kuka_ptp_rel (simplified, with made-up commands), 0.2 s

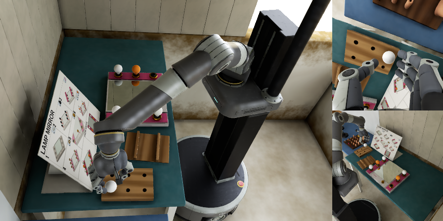R joints -41 54 -26 73 5 69 -10, 666 299 950, 0 0 -100, 100 6 0, 49, tips 0 -37 176, 30 35 178, 0 35 178, -30 35 178. Torso joints 813. Base. Camera 745 837 1923, -29 -62 -73, -94 31 11

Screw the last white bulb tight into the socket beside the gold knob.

PTP_REL {A1 0.15, A2 0.95, A3 0.32, A4 -0.21, A5 0.52, A6 -0.92, A7 0.30}
GRIP(49.4)
